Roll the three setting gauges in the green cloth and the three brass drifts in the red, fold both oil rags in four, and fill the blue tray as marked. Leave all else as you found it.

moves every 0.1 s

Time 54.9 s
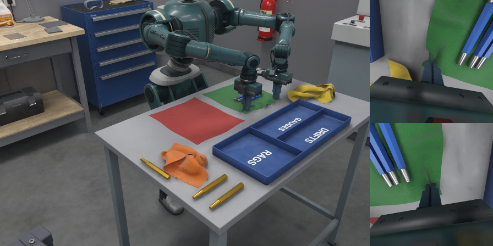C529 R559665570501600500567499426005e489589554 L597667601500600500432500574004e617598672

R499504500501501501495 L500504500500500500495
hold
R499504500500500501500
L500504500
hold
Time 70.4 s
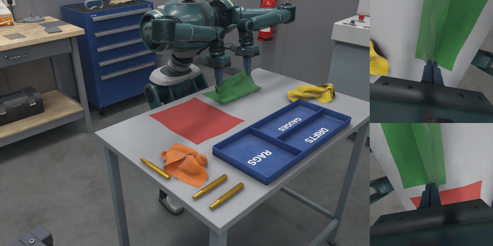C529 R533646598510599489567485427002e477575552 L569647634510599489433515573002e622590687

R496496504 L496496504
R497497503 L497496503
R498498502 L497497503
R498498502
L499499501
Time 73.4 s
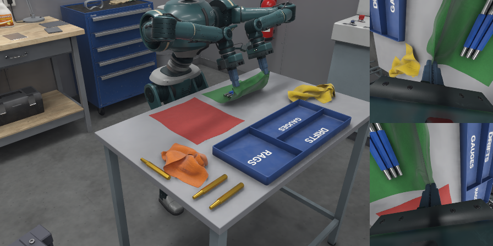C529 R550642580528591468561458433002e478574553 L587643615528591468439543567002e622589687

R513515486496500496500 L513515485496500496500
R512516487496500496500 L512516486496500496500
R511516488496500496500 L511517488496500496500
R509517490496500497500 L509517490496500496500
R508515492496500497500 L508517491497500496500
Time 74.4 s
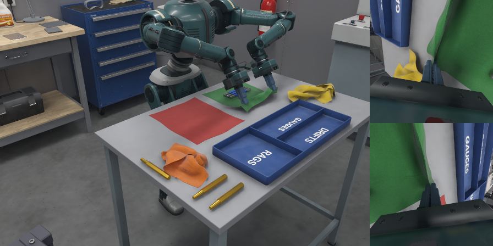C529 R558658570538582457555443440002e484584552 L595659605537582456445557560002e622599686

R498508503501500500500 L499511503502499499500
R496507504503500502500 L497510504503499501500
R496506505504500503500 L497508504504499502500
R497505505505500503500 L498506504506499502500
R498503504505500504500 L498505503506500503500
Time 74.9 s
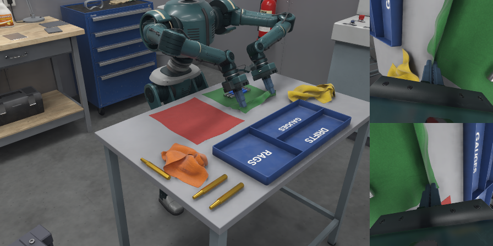C529 R557662572535585460557447437002e484586552 L594664607535585460443553562002e622600685

R498501503504500503500 L498504502505500502500
R499500502503500502500 L499503502503499501500
R499500501
hold
hold
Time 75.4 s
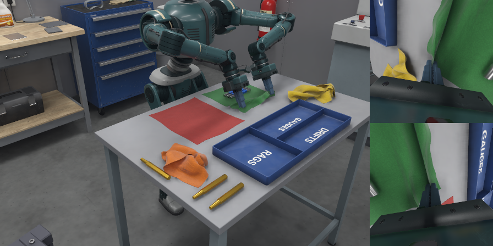C529 R556663573532588464559452435002e484586552 L593665608532587463441549564002e621600685

L500500500501500499500
hold
hold
R500500500500500500516 L500500500500500501516
hold
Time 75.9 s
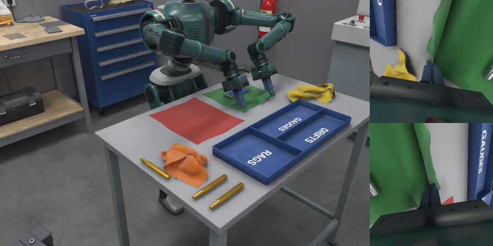C529 R556663573532588464559452435005e483586552 L593665608533588464441548565008e621600685

hold
hold
hold
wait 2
R499500500 L499501501
R499499501501500501503 L499500502501500501503
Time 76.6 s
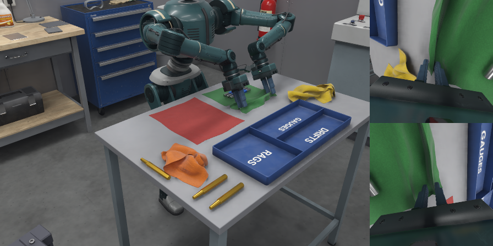C529 R556662573532588464559452435018e483586552 L593664608532588464441548565018e621600685

R498496502501500502500 L498496502502500501500
R498492503502499502505 L497493503503500502503
R496489504503499503500 L496490503503501503500
R496488504503500503500 L496489504503500503500
R497490504503500502500 L497490504503500502500
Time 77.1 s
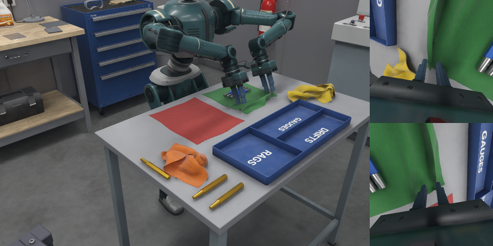C529 R555658574529590468561457433023e482583552 L591660609529590468439543567023e622598685

R497493503502500502500 L497493503502500502500
L498496501501500501500
L500499501
hold
hold
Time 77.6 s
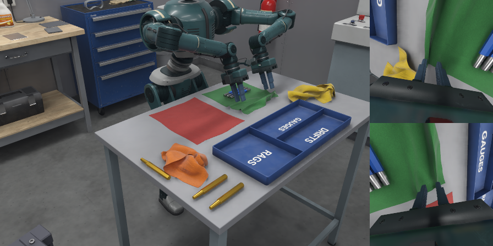C529 R554656575527591470562459433023e481582552 L591658610527591470439541568023e622597685

hold
hold
hold
hold
R500499500 L500499500e500494499
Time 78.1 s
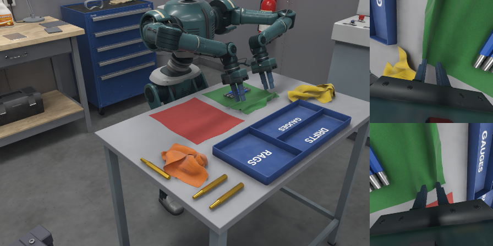C529 R554656575527591470562459433023e481582552 L591658610527591470439541568023e622597685

R500493500e501491501 L500493500e500489498
R500485500e501483501 L500485499e500484499
R500478501e500478500 L500478500e500480499
R500474501e499476500 L500474500e500476500
R500475500e499477500 L500474500e500477500
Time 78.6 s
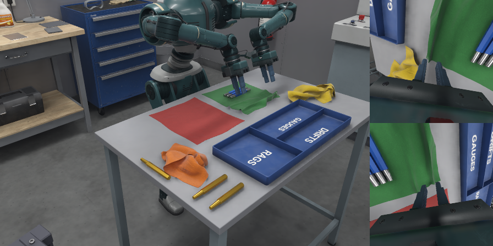C529 R554646575527591470562459433023e481573552 L591649610527591470439541568023e622588685

R500477499e499478500 L500477500e500479500
R500480499e500479500 L500480500e500480500
R500479500e500479500 L500480500e500479499
R500479500e500479500 L500479500e500479499
R500480500e500480500 L500480500e500479500
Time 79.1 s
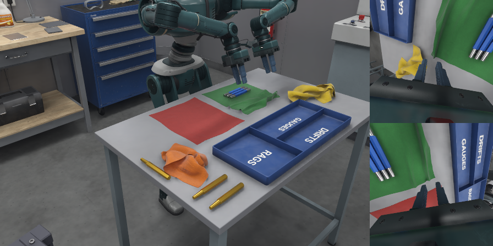C529 R554635575527591470562459433023e481562552 L591637610527591470439541568023e622576685

R500481500e500480500 L500480500e500480500
R500482500e500481500 L500482500e500482500
R500487500e501484500 L500487500e500484499
R500494500e502491500 Le500491499
L500499500
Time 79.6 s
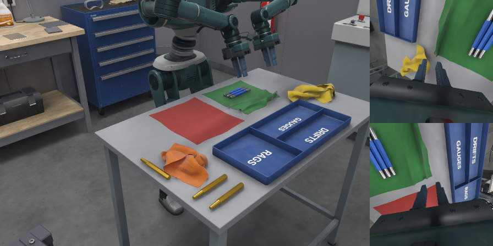C529 R554629575527591470562459433023e481553552 L591631610527591470439541568023e622568685

hold
hold
hold
R499500501501502500500 L499500502501498501500
R498500503502504500503 L499500503501496501503
R495500506503507500500 L497501506501493502500
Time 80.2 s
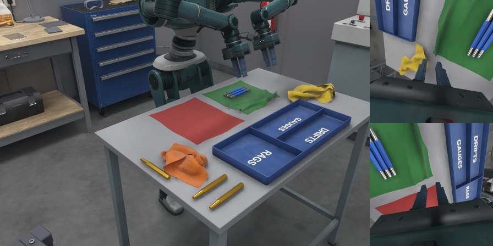C529 R553629576526592470560460431025e482554552 L591631611527592471437540566024e622568685

R492501508503510501500 L495501510500490504500
R490502510504513501500 L493502514501487505500
R489503512505515501500 L493503515501485506500
R488504513506516500500 L492504515501484506500
R488505513506516501500 L492505515501484506500
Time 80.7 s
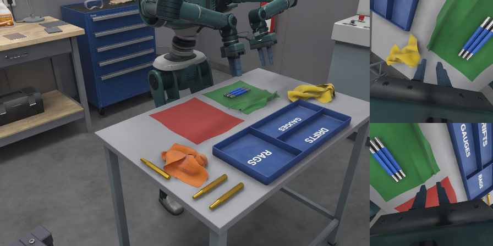C529 R548630581519594472542467416026e483555552 L587632617525594478420533550026e622570686

R489505512506516501503 L492506515502484505500
R489506513506516501500 L492507515502484505503
R488507513505516501500 L491507515502485506500
R488507514505516501500 L491507515501485506500
R489508514506516500500 L491508514501484506500
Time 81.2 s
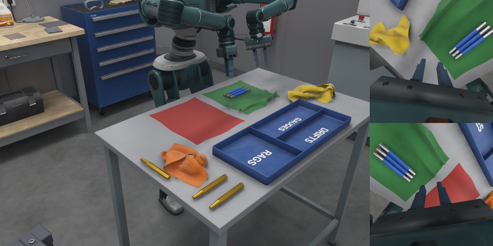C529 R542634588510597478516476404029e484559552 L583636625521597487406523526029e622574687

R489509513506516500500 L490510514501484506500
R489510513506516501500e500506499 L490510514501484506500
R489509514505515501503 L490510514501484505503
R489510515505515501500 L490510514502484505500
R489510515506516501500 L490511514502485506500
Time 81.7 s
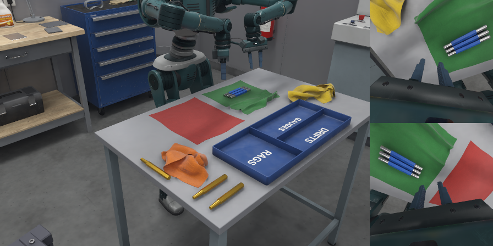C529 R536639595505599485489486402032e484563552 L577641632514599494401513497032e622579689

R489510514506516501500 L490511513501485506500
R489511514506516501500 L489511513501484506500e500507507
R489511514506516500500 L489511513501484506500
R489511515506516500503 L489512513501484506500
R489511515505515501500 L488512513501485505503
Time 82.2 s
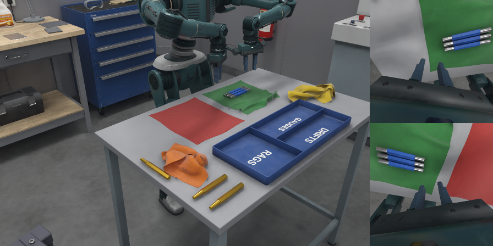C529 R531644602501600496460496408032e482570551 L571646639504600498405503469032e621583693

R489512515505515501500 L489512513501485505500
R490513514503514500500 L489513512501486503500
R490514514501512500500 L489515512501488501500
R490516514500511500500 L489517512500489500500
R490518514500511500500 L490519512500489500500
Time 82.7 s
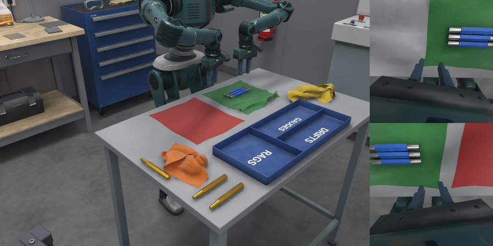C529 R525652609500600500440500420035e482578552 L565654646500600500415500448035e620590696

R490519514500511500500 L490519512500489500500
R491518513500510500500e504515504 L490518510500491500500
R493515510500508500500 L492515508500492500500
R495511508500506500500 L494512507500494500500
R496508505501504501500 L496508505500496500500
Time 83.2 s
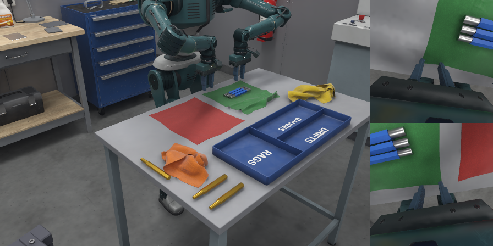C529 R521660615500600500428500431035e484586554 L561662650500600500424500435035e618596698

R498505503500502500500 L498505503500497500500
R499502501500501500500 L499503501
L500501500
R500500500
hold
hold
